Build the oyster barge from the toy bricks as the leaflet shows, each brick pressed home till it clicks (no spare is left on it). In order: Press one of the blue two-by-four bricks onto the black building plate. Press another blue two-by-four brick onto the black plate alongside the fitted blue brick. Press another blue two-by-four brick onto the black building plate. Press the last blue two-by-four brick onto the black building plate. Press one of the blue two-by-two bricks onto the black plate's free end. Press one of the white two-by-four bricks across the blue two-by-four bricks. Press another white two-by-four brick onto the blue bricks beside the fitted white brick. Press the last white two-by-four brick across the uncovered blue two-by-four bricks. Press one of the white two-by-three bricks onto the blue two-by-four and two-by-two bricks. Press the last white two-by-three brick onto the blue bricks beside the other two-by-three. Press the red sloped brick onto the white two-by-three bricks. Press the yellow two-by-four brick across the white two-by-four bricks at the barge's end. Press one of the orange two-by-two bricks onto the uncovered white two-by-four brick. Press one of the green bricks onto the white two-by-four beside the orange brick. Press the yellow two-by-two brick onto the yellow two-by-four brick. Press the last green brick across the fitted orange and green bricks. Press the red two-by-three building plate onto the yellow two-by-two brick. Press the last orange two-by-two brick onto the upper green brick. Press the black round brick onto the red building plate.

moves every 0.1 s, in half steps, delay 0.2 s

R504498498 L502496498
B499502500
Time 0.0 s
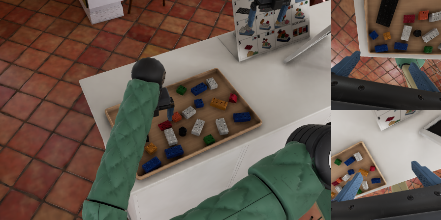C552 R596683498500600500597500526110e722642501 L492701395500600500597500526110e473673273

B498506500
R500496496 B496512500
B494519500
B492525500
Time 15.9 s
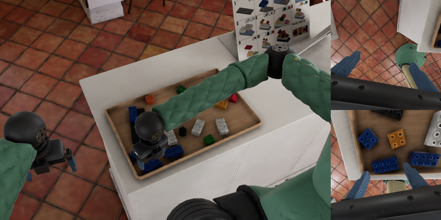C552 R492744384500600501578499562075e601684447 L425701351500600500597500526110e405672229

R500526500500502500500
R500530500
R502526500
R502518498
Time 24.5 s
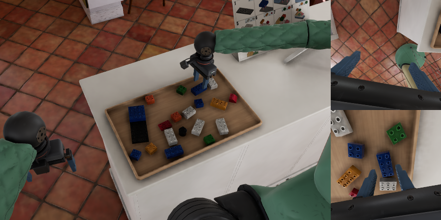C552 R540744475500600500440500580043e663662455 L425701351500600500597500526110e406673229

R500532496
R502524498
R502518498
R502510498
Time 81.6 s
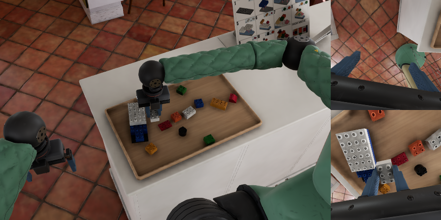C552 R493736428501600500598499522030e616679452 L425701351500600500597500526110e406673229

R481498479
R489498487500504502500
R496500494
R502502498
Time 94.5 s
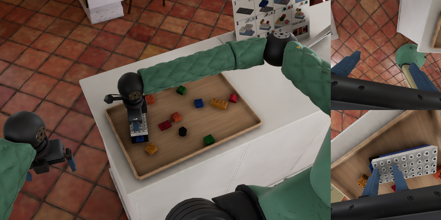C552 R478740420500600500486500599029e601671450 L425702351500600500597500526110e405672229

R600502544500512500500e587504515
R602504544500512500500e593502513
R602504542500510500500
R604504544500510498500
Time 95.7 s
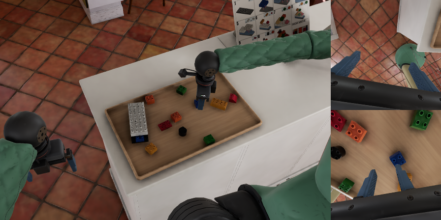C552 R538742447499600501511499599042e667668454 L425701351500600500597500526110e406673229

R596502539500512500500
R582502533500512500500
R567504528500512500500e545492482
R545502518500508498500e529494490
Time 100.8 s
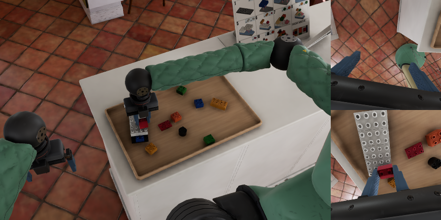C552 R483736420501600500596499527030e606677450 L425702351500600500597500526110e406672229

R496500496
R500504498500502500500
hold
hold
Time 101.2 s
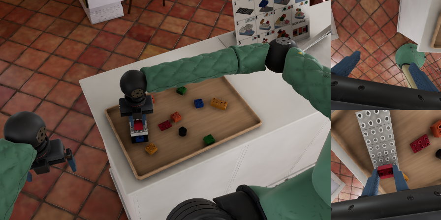C552 R479737418500600500599500516030e602678448 L425701351500600500597500526110e405672229

hold
R504504496
R504512494
R504514496
R504510498
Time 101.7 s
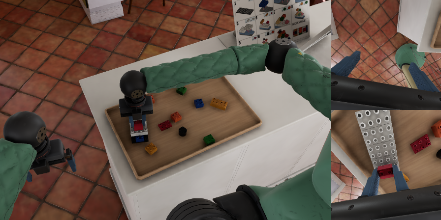C552 R479738418500600500599500515030e602679448 L425701351500600500597500526110e406673229

R502508500
R502512500
R502518500
R502524500
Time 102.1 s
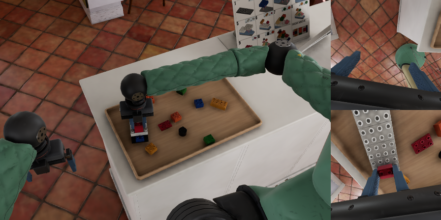C552 R479740418500600500599500515030e602681448 L425701351500600500597500526110e405672229

R502526500
hold
hold
hold
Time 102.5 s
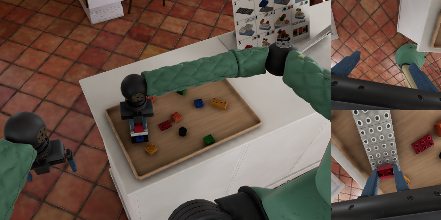C552 R479741418500600500599500515031e602681448 L425701351500600500597500526110e405672230

R504502500
R504486500e490492499
R502484498e490490499
R504486496e490490499
Re490498497
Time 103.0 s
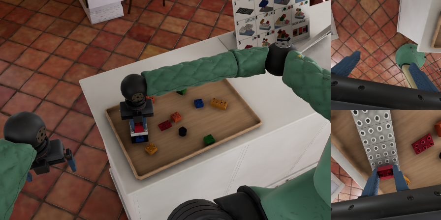C552 R479741418500600500599500515030e602681448 L425702351500600500597500526110e405672230

hold
R502496498
hold
hold
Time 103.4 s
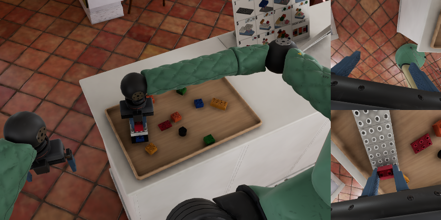C552 R479739418500600500599500515030e602679448 L425701351500600500597500526110e406673229

hold
hold
R502498498
hold
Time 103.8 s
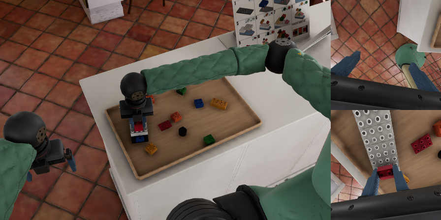C552 R479739418500600500599500515030e602679448 L425701351500600500597500526110e405673229

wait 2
R502500498
R502504498
R504506498
R504508498
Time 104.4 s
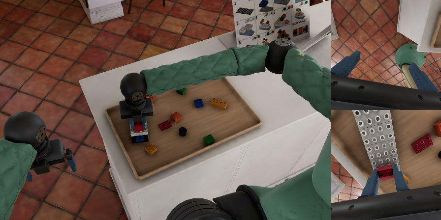C552 R479740418500600500599500515030e602679448 L425701351500600500597500526110e406673229

R502510500
R502512500
R502518500
R502524500
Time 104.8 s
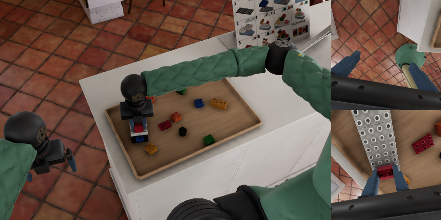C552 R479741418500600500599500515030e602680448 L425701351500600500597500526110e406672229

R502526500
hold
hold
R502508500
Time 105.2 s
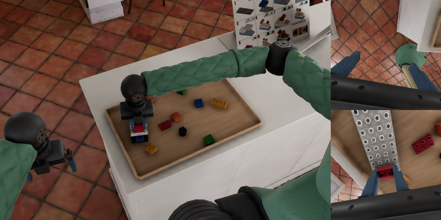C552 R479741418500600500599500515030e602681448 L425701351500600500597500526110e405672230

R502494500
R502490500
hold
hold
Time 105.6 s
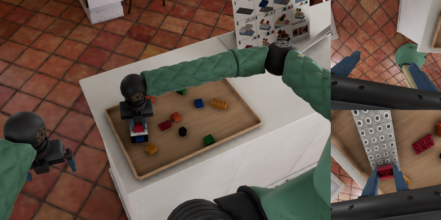C552 R479741418500600500599500515030e602681448 L425702351500600500597500526110e405672230

hold
hold
hold
R500500502506500502500
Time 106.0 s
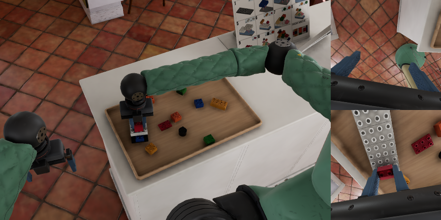C552 R479740418500600500599500515030e602680448 L425701351500600500597500526110e406673229

R500502506510500503500
R502502504506500502500
R504504500
R504506498
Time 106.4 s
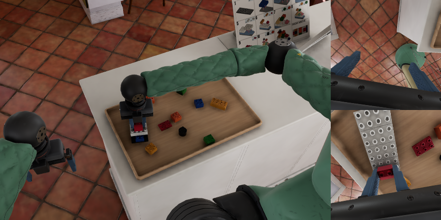C552 R478740419499600504599500515030e602680448 L425701351500600500597500526110e405673229

R504510498
R504516498
R504522498
R504528498
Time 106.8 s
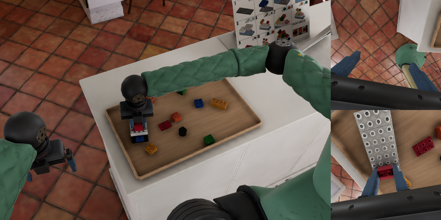C552 R478741419499600504599501515030e602680448 L425701351500600500597500526110e405672229

R504534498
hold
hold
R504524498
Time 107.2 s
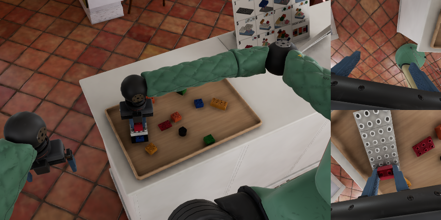C552 R478741419499600503599500515031e602681448 L425701351500600500597500526110e405672229

hold
R502522498
R502506498e494500498
R502492498
R502490498
R504490496
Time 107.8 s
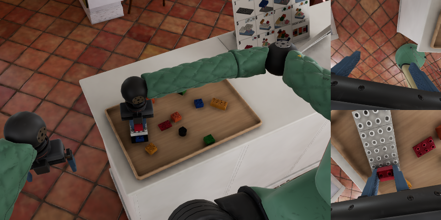C552 R479742419499600504599500515031e602680448 L425702351500600500597500526110e405672230

hold
hold
hold
hold
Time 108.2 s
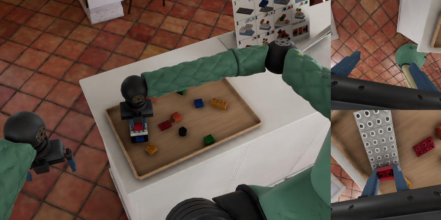C552 R478741419499600504599501515031e602680448 L425702351500600500597500526110e406672229

R502500496
R502502494
hold
R504500496
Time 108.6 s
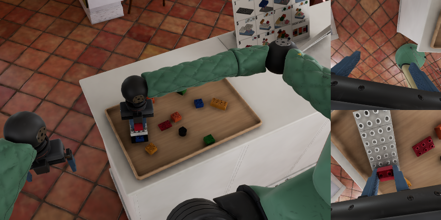C552 R479741419499600504599501515031e602680448 L425701351500600500597500526110e405672229

R504502496
R502506498
R502508500
R502514500
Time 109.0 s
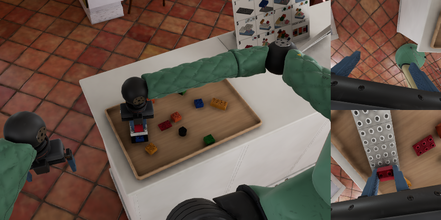C552 R479742418499600504599501515031e602680448 L425701351500600500597500526110e406672229

R502522500
R502526500
R502528500
hold
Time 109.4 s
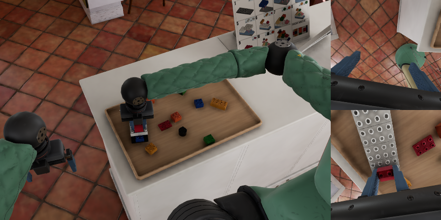C552 R479742418499600504599500515031e602680448 L425701351500600500597500526110e405672229

hold
R502532498
R502536500
hold
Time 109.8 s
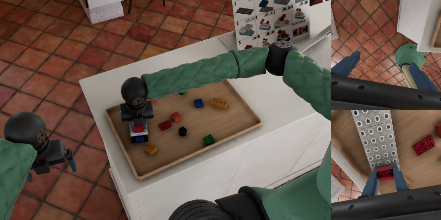C552 R479742418499600504599500515031e601681448 L425701351500600500597500526110e405672230

R502538500
hold
hold
R502540500
R502544500
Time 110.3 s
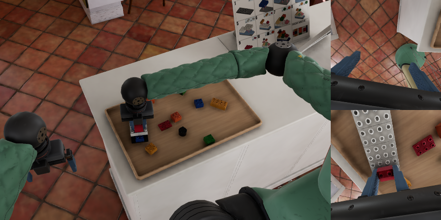C552 R479742418499600504599500515031e601681447 L425701351500600500597500526110e405672230

hold
hold
R502522498
R502502498500500502510
R502498498500500502506e496496500
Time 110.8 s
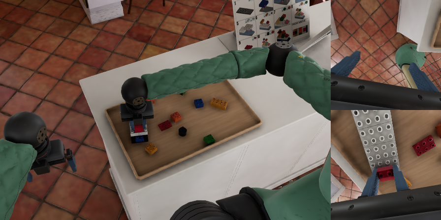C552 R479742418499600505599500515031e601681447 L425701351500600500597500526110e405672230

hold
hold
R506494494
R504472496
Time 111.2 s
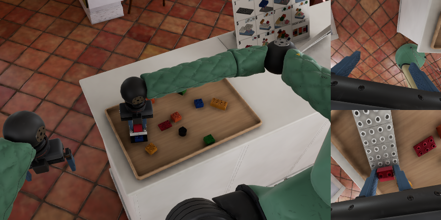C552 R478742419499600504599500515037e602680448 L424702351500600500597500526110e405672230

R502452498498500500500
R503462490494500498500
R505484482492500496500
R505496486
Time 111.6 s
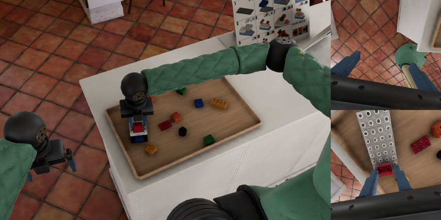C552 R479737418499600504599501515037e602678449 L425701351500600500597500526110e406672229

R502498494498500500500
hold
R504498498500500500476
hold
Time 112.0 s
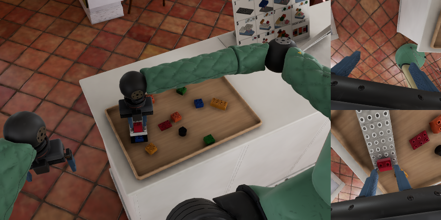C552 R479735416500600500599500515037e601678448 L425701351500600500597500526110e406672229

hold
hold
hold
hold
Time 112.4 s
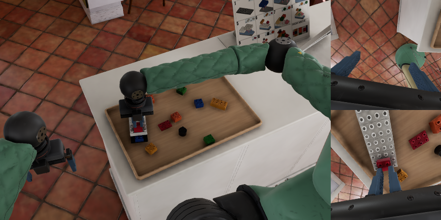C552 R479735416501600500599499515013e601678448 L425701351500600500597500526110e406672229

R502500498
R502506498
R502510498
R502510498
R502512498
R502518498
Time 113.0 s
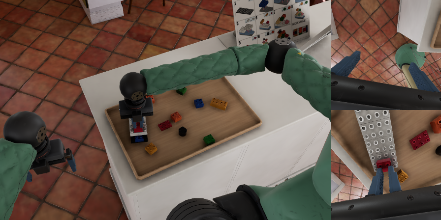C552 R479737416501600500599499515013e601679448 L425701351500600500597500526110e406672229

R504516498
R504516498
hold
hold
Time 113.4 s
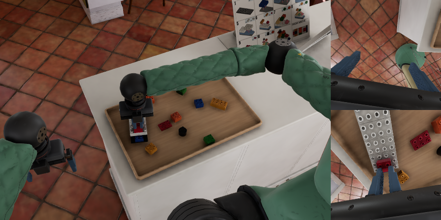C552 R479737416500600501599500515013e601679448 L425701351500600500597500526110e405672229

R502502498
R504490498
R514480503498504500500e502488504
R528476510500506500540e518486509
R553484521500510500540e541496512
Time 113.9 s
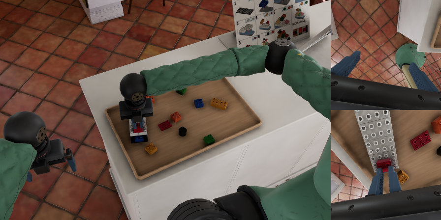C552 R479737416500600501599500515013e601680448 L425702351500600500597500526110e405672229

R576492532500516500540
R590496541500518500540
R596500543500516500537
R596504545500516500500e590502511
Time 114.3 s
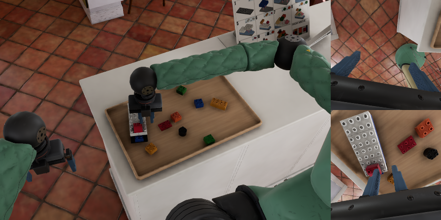C552 R487734420500600500600500509027e612678451 L425701351500600500597500526110e405673229

R594508543500518500500e588502507
R596510543500518500500e590504503
R596512543500516500500e590506499
R596512543500516498500e588506495
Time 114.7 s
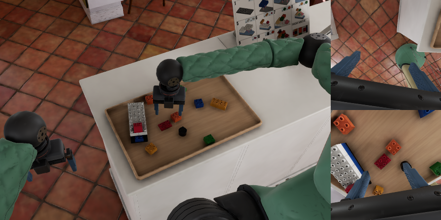C552 R507735429500600500600500496075e634678454 L425701351500600500597500526110e406673229

R596512543500516498500e587506491
R596512545500518500500e589502489
R594512543500518500500e585500487
R592512543500516500500e583502483
